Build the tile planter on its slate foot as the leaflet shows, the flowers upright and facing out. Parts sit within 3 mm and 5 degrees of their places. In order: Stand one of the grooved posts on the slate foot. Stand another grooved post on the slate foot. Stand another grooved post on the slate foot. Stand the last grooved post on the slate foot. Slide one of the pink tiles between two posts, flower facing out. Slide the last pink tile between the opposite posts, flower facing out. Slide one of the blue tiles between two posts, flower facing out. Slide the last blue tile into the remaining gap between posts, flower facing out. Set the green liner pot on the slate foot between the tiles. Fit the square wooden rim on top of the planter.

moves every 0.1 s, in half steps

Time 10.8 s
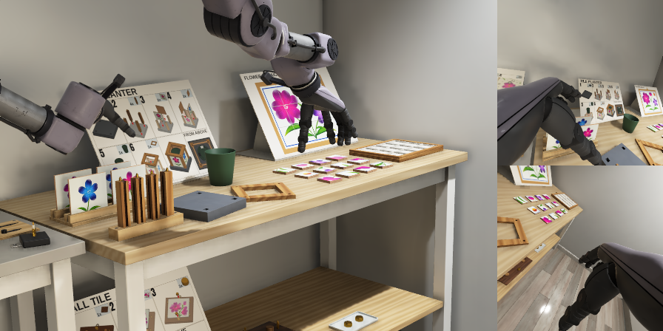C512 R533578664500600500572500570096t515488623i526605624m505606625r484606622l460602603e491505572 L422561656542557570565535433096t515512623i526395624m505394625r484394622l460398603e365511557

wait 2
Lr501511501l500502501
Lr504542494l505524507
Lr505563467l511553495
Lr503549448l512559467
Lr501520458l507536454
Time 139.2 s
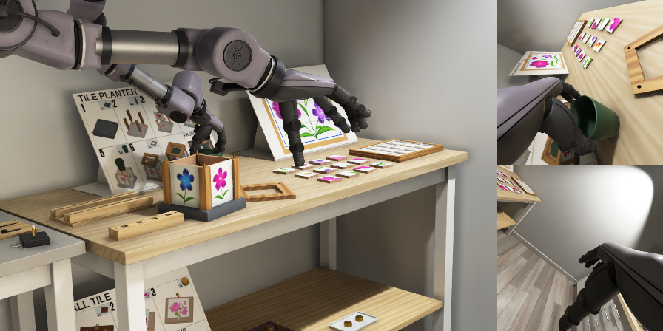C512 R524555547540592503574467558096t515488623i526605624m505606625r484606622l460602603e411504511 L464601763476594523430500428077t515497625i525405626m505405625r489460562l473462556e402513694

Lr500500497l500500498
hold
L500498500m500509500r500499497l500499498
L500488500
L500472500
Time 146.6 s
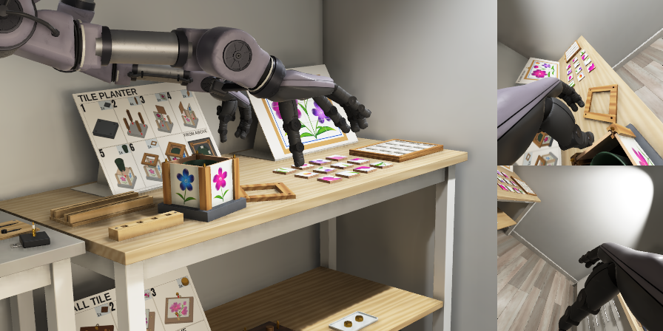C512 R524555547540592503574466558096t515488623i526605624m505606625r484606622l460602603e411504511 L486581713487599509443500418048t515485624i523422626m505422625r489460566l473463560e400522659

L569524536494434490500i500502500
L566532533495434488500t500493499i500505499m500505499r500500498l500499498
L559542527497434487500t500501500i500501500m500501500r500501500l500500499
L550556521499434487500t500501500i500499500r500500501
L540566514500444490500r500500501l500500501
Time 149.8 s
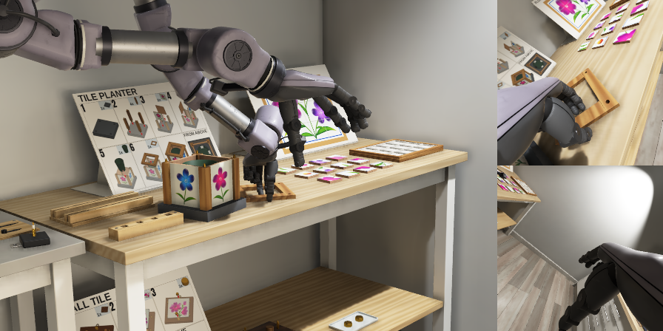C512 R524555547540592503574467558096t515488623i526605624m505606625r484606622l460602603e411504511 L505620721500600500520500402032t515478624i522431625m505430625r489460566l473462559e451524666

Lt500496500i500505500m500505500
Lt500496500i500505500m500505500
Lt500496500i500505500m500505500
Lt500496500i500505500m500505500
Lt500494499i500503499m500503499
Lt501480494i499509497m500508496r500500497l500500498
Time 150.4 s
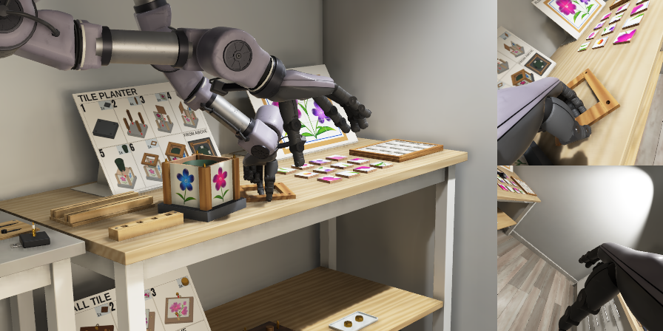C512 R524555547540592503574467558096t515488623i526605624m505606625r484606622l460602603e411504511 L505620721500600500520500402021t515474625i522437625m505437626r489460566l473462559e451524666

Lt503468487i499514494m500513492
Lt504466486i499516494m500515493r500500497l500500497
Lt504466486i499518493m500517492r500500497
Lr500500497l500500498
Lr500500497l500500498
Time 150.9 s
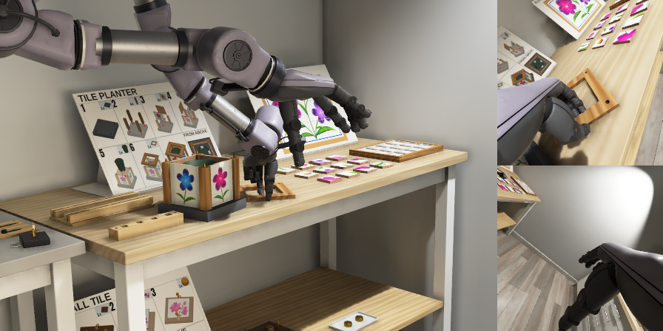C512 R524555547540592503574467558096t515488623i526605624m505606625r484606622l460602603e411504511 L505620721500600500520500402019t515471624i522438625m505437625r489460561l473462556e451524666

Lr500500497l500500498
hold
L500498500t505467486r500499498l500499498
L500486500
L500468500
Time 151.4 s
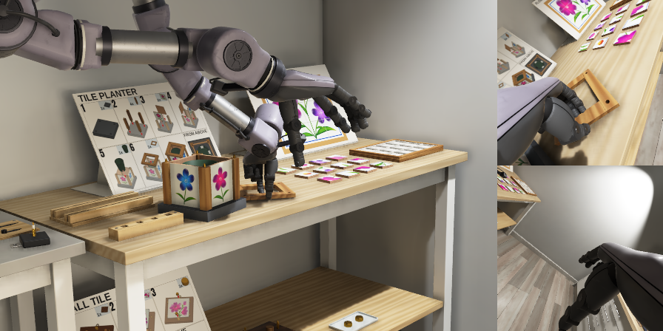C512 R524555547540592503574467558096t515488623i526605624m505606625r484606622l460602603e411504511 L505618721500600500520500402019t515471624i522437625m505437625r488459558l473461553e450525665

L498442500500502500500r500499499l500499498
L492420498500506500500
L480398491500510502500
L466384481500516502500r500499499l500499499
L446390468500524500500
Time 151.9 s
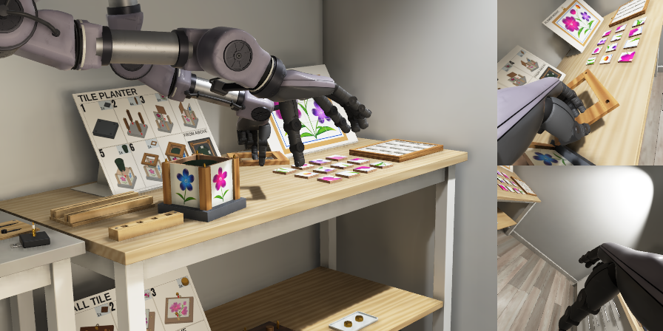C512 R524555547540592503574466558096t515488623i526605624m505606625r484606622l460602603e411504510 L500594718500600500510500401019t515471624i522437625m505437625r488458556l472460551e432527661

L426406457500530500500
L409432444502536500500
L397450435500542500500
L392472430500546500500
L391484425500550500500
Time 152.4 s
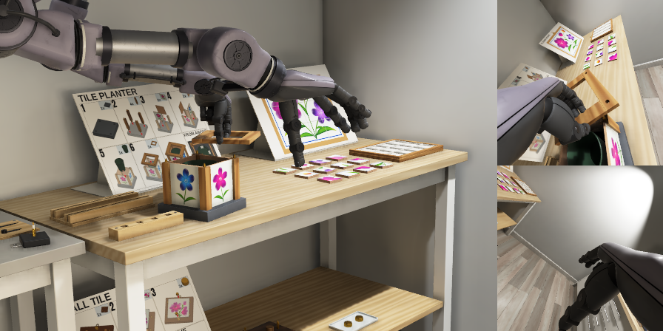C512 R524555547539592503574467558096t515488623i526605624m505606625r484606622l460602603e411504510 L475580702500600500474500403019t515471624i522437625m505437625r488457556l472460550e397521649

L400498428500548500500
L414506433500546500500
L433512446500538500500
L452516459498530500500
L477516478498518500500
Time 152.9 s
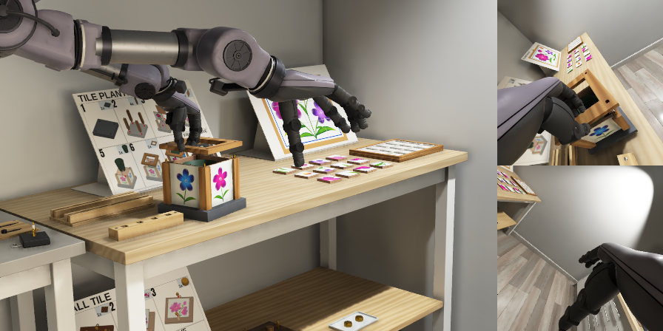C512 R524555547539592503574467558096t515488623i526605624m505606625r484606622l460602603e411504510 L457582688500600500443500418019t515471624i522437625m505437625r488457556l472460550e374505637

L490514491
L497512497500502500500
L498510500
L500506500
L502504500
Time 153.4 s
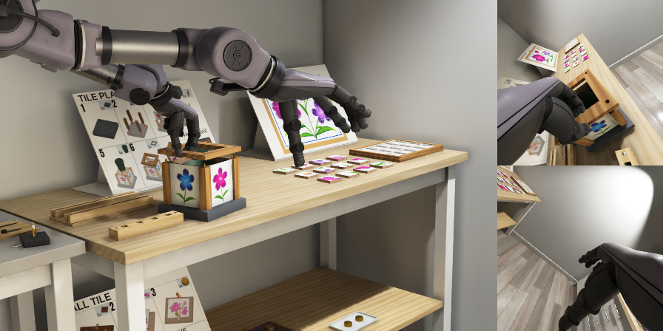C512 R524555547540592503574467558096t515488623i526605624m505606625r484606622l460602603e411504511 L456584687500600500442500419019t515471624i522437625m505437625r488457556l472460550e373504638

hold
hold
hold
L500502500500500498500
L498506500501502494500
L498510500
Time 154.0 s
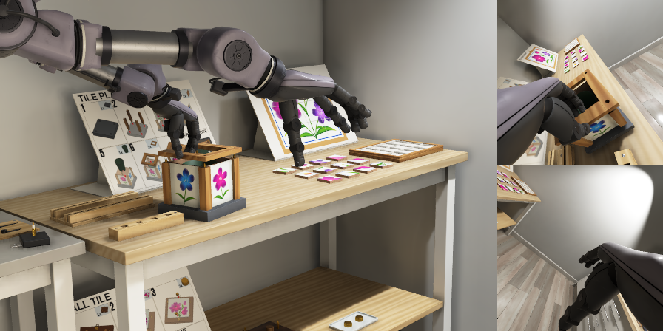C512 R524555547540592503574467558096t515488623i526605624m505606625r484606622l460602603e411504511 L456585687502600500441501419019t515471624i522437625m505437625r488457556l472460550e373504638

L498510500501502496500
L502510500
L500510500
L500510500
L500512500
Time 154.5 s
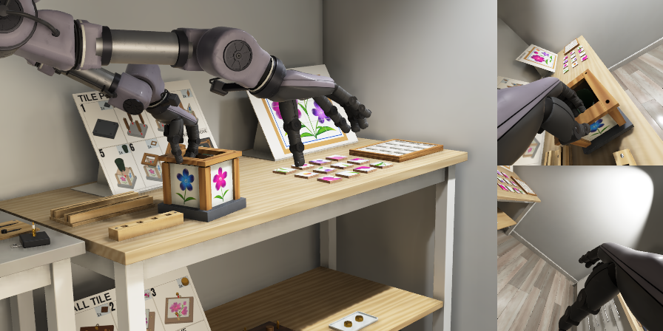C512 R524555547540592503574467558096t515488623i526605624m505606625r484606622l460602603e411504511 L456588687503600500441502419019t515471624i522437625m505437625r488457556l472460550e373504639

hold
L500504500
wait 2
Lt504474491i499514495m500513495
Lt501491498i500505499m500504499
Lt500501500i500499500m500499500
hold
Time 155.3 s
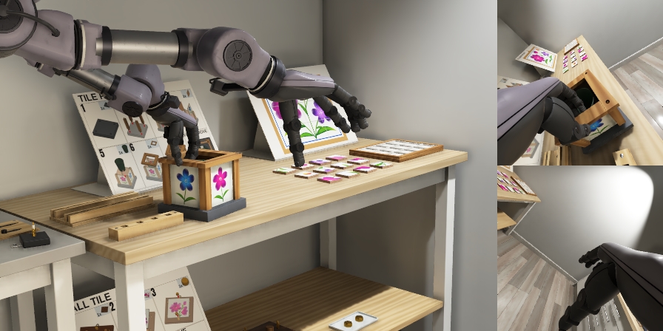C512 R524555547540592503574467558096t515488623i526605624m505606625r484606622l460602603e411504511 L456589687503600500441502419022t515473624i522436625m505436625r488457556l472460550e373505640

Li500499500
Lt500500499m500499500
Lt500502500i500498500m500497500
Lt500506500i501493500m500493500r500501503l500501503
Lt500509501i501490500m500491500r500502506l501502505
Lt500507500m500493500r500502506l501502506
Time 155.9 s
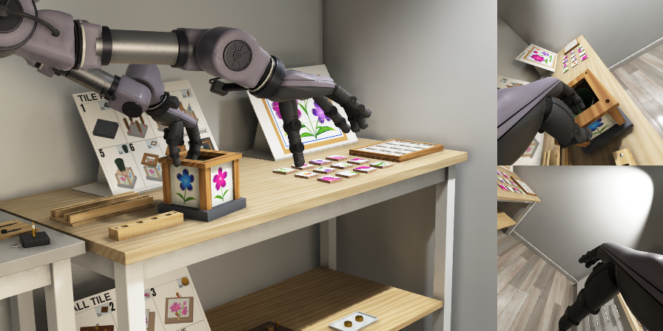C512 R524555547540592503574467558096t515488623i526605624m505606625r484606622l460602603e411504511 L456589687503600500441502419038t515480624i523427626m505427625r489459560l473461554e373505640

Lt500503500m500496500r500501505l500501505
Lr500501504l500501504
Lr500500503
hold
Lr500500501
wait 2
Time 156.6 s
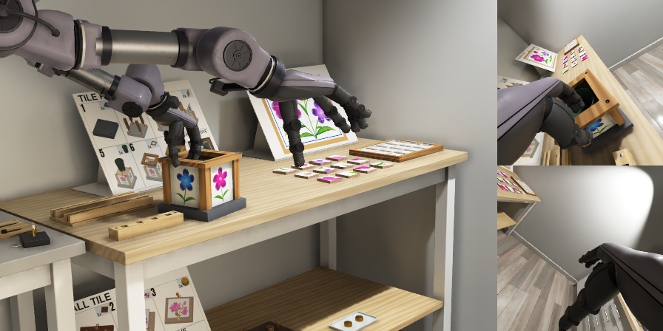C512 R524555547540592503574467558096t515488623i526605624m505606625r484606622l460602603e411504511 L456589687503600500441502419042t515482624i523425626m505425625r489460566l473463559e373505640

L500488500
L500474500
L500458500500500502500
L496446501500498502500
L482434506503494505500
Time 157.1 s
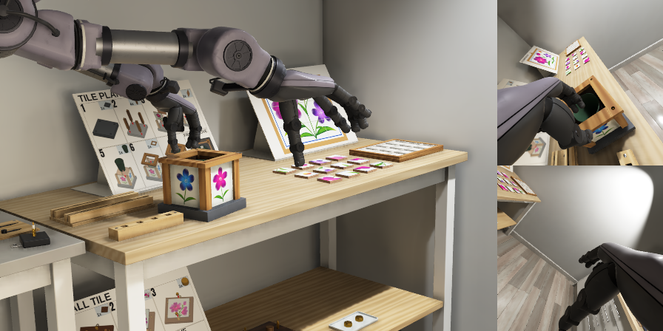C512 R524555547540592503574466558096t515488623i526605624m505606625r484606622l460602603e411504511 L456579687502600501442502419042t515482624i523425626m505425625r489460566l473463559e371502638

L462432511506492510500
L437438520510486517500
L417446527513480524500
L410458531516476527500
L416470531516476529500
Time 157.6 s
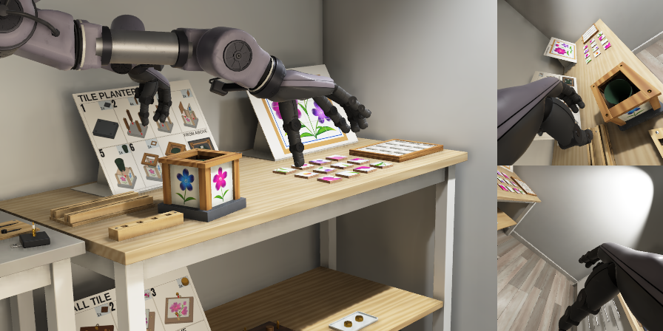C512 R523555547539592503574467558096t515488623i526605624m505606625r484606622l460602603e411504510 L436565693483598509455501411042t515482624i523425626m505425625r489460566l473463559e362492637

L438480524512480526500
L456486518509482523500
L474494512506486518500
L485496509505488514500
L492498506505490512500
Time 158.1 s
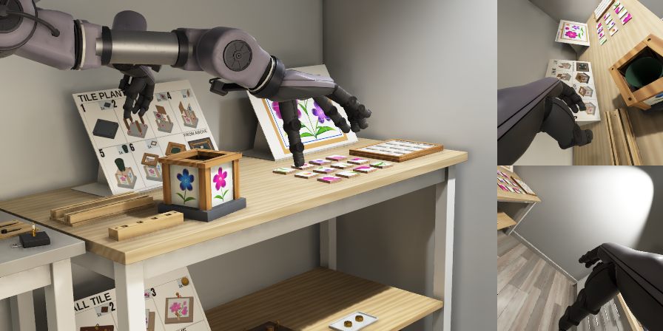C512 R524555547540592503574466558096t515488623i526605624m505606625r484606622l460602603e411504510 L427562697466593512468500405042t515482624i523425626m505425625r489460566l473463559e362492640

L495498503503492511500
L498500501502494509500
L500500502502494509500
hold
hold
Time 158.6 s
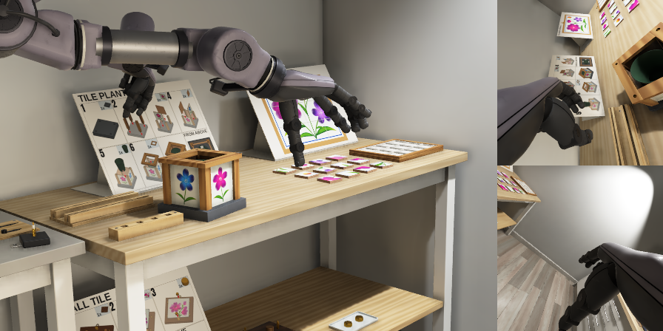C512 R524555547540592503574466558096t515488623i526605624m505606625r484606622l460602603e411504511 L426562698459591511472500404042t515482624i523425626m505425625r489460566l473463559e366496639

hold
hold
hold
hold
hold
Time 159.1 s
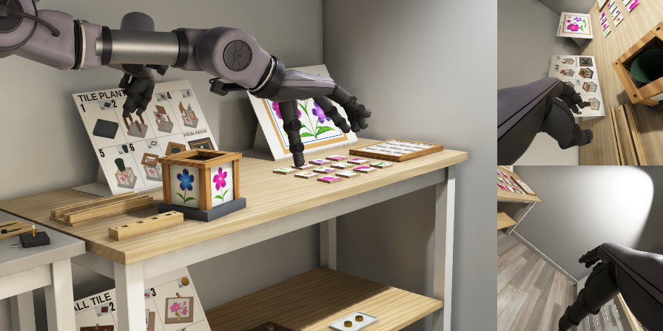C512 R524555547540592503574467558096t515488623i526605624m505606625r484606622l460602603e411504511 L426562698459591511472500404042t515482624i523425626m505425625r489460566l473463559e366496639

hold
hold
hold
hold
hold
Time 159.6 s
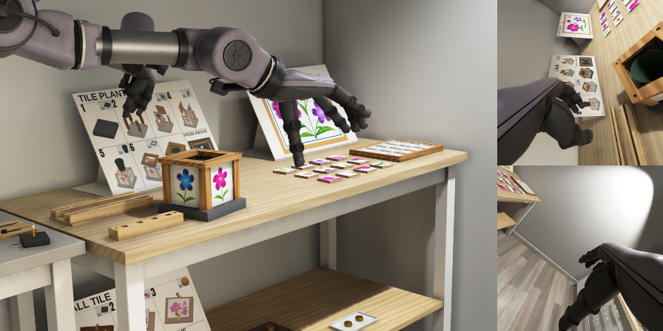C512 R524555547540592503574467558096t515488623i526605624m505606625r484606622l460602603e411504511 L426562698459591511472500404042t515482624i523425626m505425625r489460566l473463559e366496639

done
